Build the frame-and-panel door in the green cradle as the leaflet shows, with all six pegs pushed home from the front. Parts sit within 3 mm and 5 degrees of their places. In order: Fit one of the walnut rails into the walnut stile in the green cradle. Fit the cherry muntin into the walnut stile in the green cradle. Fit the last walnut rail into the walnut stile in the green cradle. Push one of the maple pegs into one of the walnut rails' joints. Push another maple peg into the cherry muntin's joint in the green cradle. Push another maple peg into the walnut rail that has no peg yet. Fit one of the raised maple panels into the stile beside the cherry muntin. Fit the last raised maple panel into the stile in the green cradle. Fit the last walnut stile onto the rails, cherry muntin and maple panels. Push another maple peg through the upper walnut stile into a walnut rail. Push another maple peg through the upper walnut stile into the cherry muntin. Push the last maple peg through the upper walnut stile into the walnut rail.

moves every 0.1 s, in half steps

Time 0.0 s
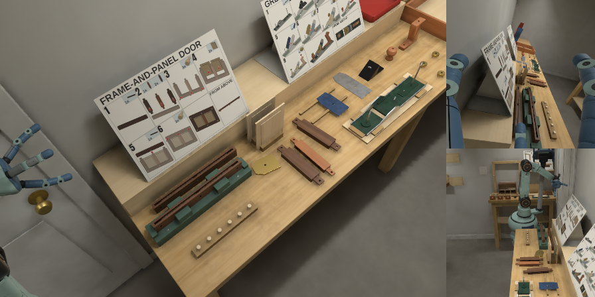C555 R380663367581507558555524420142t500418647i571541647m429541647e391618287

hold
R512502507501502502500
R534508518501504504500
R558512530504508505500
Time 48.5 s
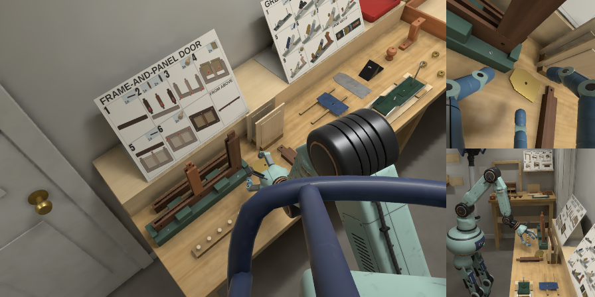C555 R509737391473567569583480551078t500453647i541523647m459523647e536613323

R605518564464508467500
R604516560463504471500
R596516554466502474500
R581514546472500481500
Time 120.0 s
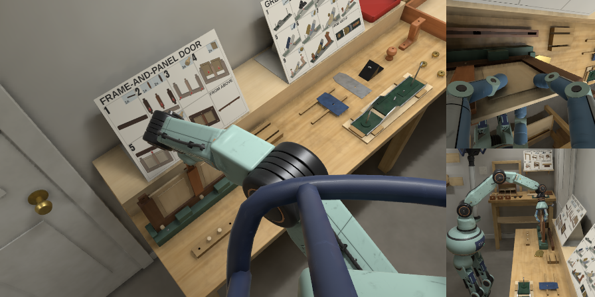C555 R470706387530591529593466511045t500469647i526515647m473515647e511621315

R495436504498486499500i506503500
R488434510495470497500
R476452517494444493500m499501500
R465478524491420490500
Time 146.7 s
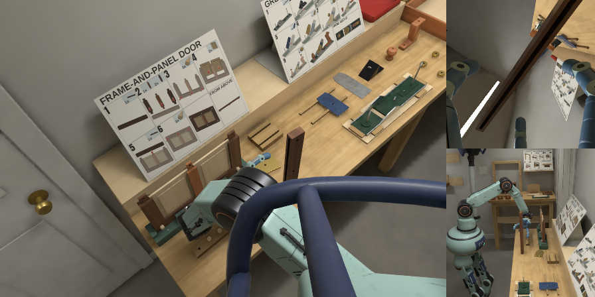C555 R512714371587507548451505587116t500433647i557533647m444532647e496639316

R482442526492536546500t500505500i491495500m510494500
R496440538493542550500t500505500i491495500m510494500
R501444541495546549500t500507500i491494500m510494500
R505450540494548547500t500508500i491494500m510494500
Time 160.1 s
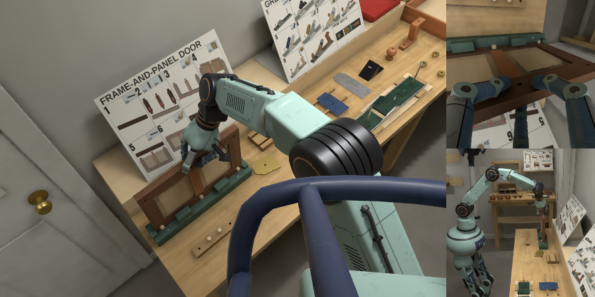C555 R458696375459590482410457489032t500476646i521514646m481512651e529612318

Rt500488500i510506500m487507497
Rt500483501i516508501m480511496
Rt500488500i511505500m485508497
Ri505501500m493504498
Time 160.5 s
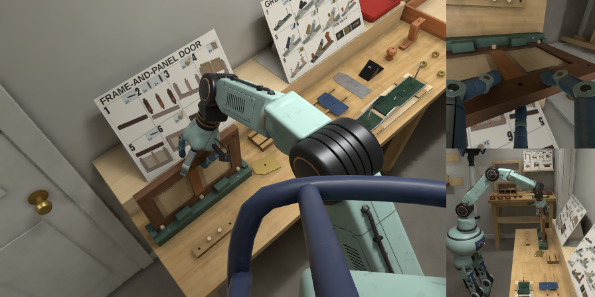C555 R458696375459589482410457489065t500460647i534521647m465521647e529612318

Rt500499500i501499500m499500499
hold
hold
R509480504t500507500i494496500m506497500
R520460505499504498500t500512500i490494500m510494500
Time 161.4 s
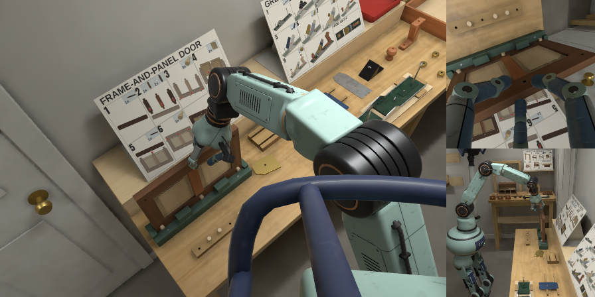C555 R468687370463593491408466520030t500478647i520512647m479512647e535603309

R525552441487586477500t500503500i496498500m505498500
R515574450485588477500t500503499i497498499m503498499
R507592459485588477500t500507497i491495496m509495496
R502602464486588479500t500502499i497498499m502498499
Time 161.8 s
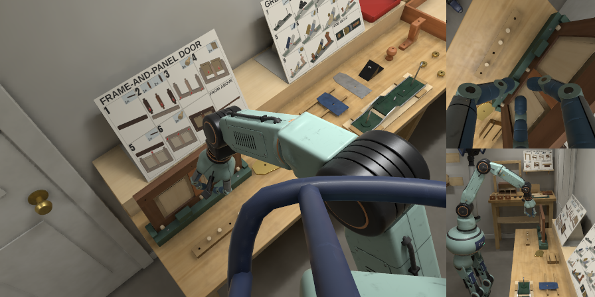C555 R471704360477597501437485576018t500483645i514508645m485509645e534599302

R501604465488588480500t500504499i494497498m506497498
R501608465489590482500t500496502i504502502m497502502
R499608465489588484500
R499602467492582486500
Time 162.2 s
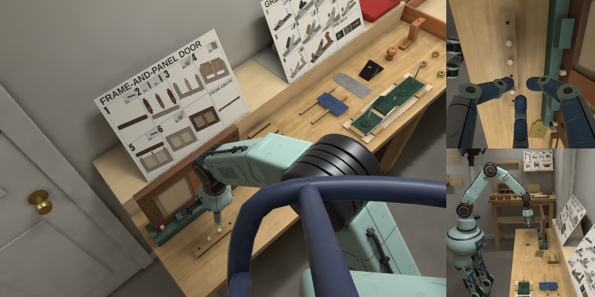C555 R471728353492600502495497600022t500480646i516509646m483510646e524606307

R501586473494570487500
R500568479495556491500
R500550484496542495500
R499534490499528496500
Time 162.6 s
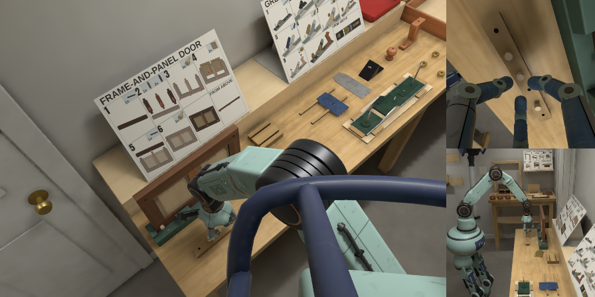C555 R471742348499600501533500594024t500480647i517510646m483510646e516614311

R500516494499514498500
hold
hold
hold
R499510502
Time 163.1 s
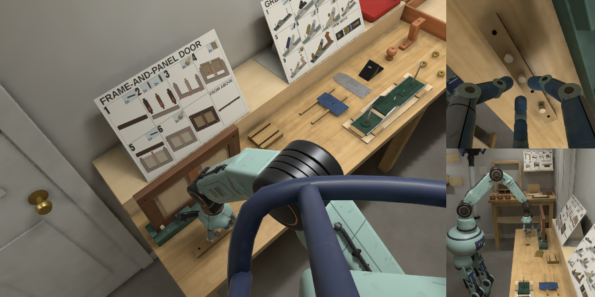C555 R472743348500600500537500593024t500480647i517510646m483510646e515615311

R497520503
R497524503
R499522502498500501500
R500520500
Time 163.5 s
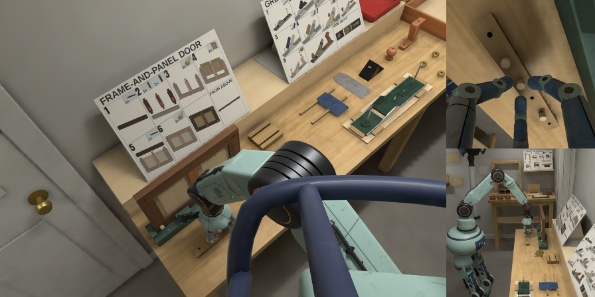C555 R471748349500600500537500593024t500480647i517510646m483510646e513618313

R500516500
hold
hold
hold
Rt500505500i496498500m503498500
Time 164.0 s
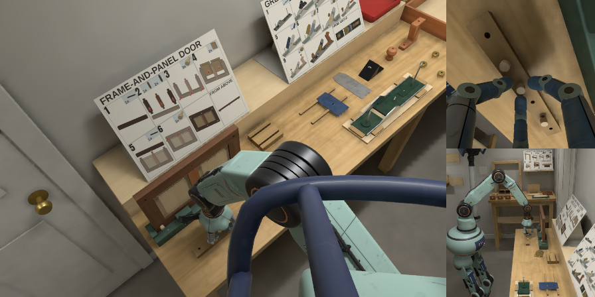C555 R471750349500600499537501593024t500480647i517510646m483510646e512619314

hold
Rt500505500i496498500m504498500
Rt500504500i496498500m504498500
Rt500501500i499500500m502499500
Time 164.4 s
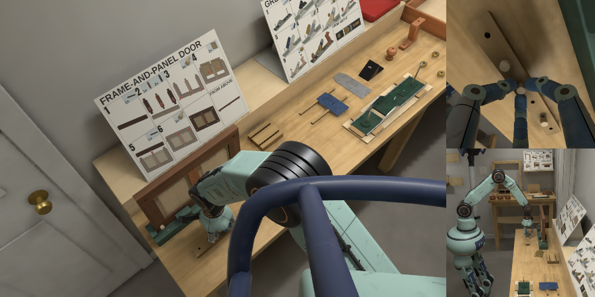C555 R471750349500600499537501593014t500486647i513507647m486508646e512619314

Rt500505498i494496497m506496497
Rt500501500i499499500m502499500
Rt500503499i496498499m503498499
Rt500507497i492496496m508496496
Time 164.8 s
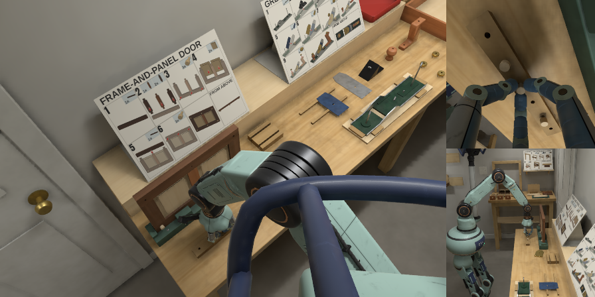C555 R471750349500600499537501593011t500487647i512506646m488507646e512619314

Rt500509496i489494494m510494494
R500488500t500507497i491495495m508495495
R500466500t500505497i493496496m507496496
R493446496510498512500t500504498i494497497m506497497
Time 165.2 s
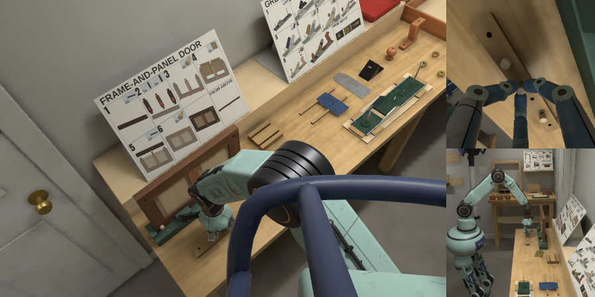C555 R471746349500600499537501593008t500488646i511506646m489507646e513617313

R479432493521496530500m505497497
R470426490531494543500m506497497
R466430489538494548500
R461434488543494550500
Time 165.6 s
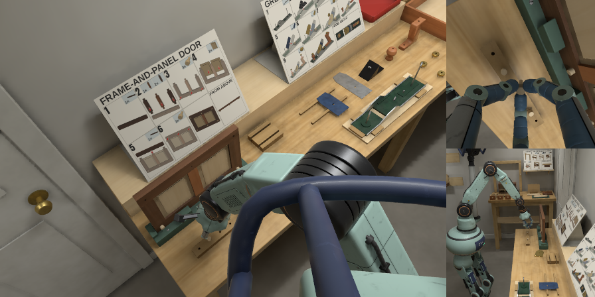C555 R464731347472594520534490593009t500488646i510506646m488507646e523604302

R459438487543494550500
R456438485545496550500
R454436484546498547500
R453436482550502546500
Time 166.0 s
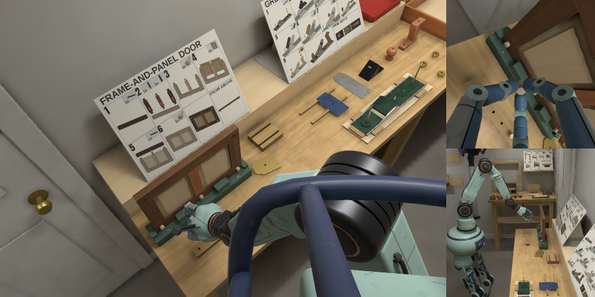C555 R454717345442567546538472588009t500488646i510506646m488507646e526599294

R451438480552506544500
R450442478552512539500
R448446479551516536500
R450456485548516530500
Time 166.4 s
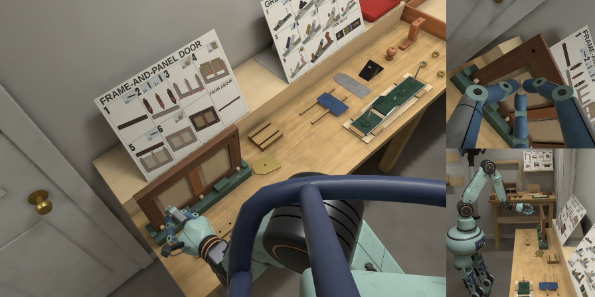C555 R444703341433526569555455571009t500488646i510506646m488507646e513605290

R454468490540514526500
R463484500530512519500
R472500510518508512500
R480508512
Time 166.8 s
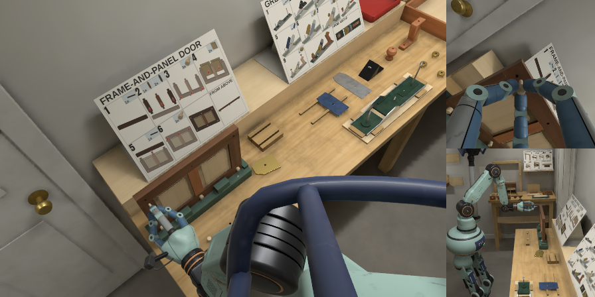C555 R436698341437501578567450555009t500488646i510506646m488507646e500614289

R491506507
hold
hold
R498504501
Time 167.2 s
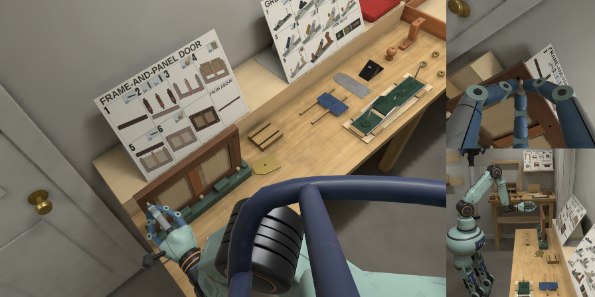C555 R435698342437500578567450554009t500488646i510506646m488507646e499616290

R496508501500502500500
R494508500
R492506502
R494502508
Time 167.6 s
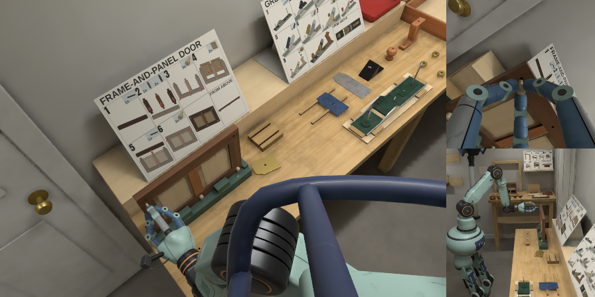C555 R434700343438500578568450554009t500488646i510506646m488507646e498617290

R495500512
R494500510
R494502508
R494500508
